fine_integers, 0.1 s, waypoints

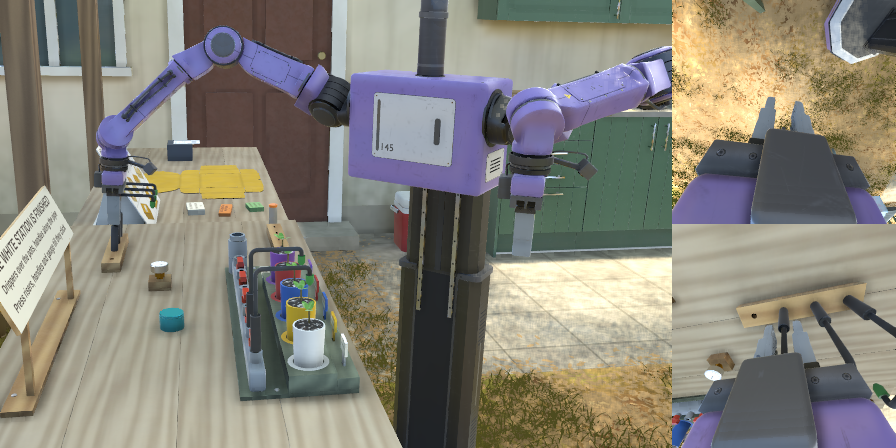R 401 -671 112, 4 -4 -100, -74 -67 0, 26. L 474 376 259, 0 0 -100, -96 -27 0, 26. Base. Camera 1622 721 626, -82 -50 -28, -53 85 2
40131,-67078,11171,28498,-12639,892,2583,47420,37582,25915,-24975,19036,-29,2574,0,0,0

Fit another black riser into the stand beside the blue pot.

40132,-67083,10868,28490,-12660,905,4,47305,37670,25854,-24956,19061,11,2574,-2,0,5
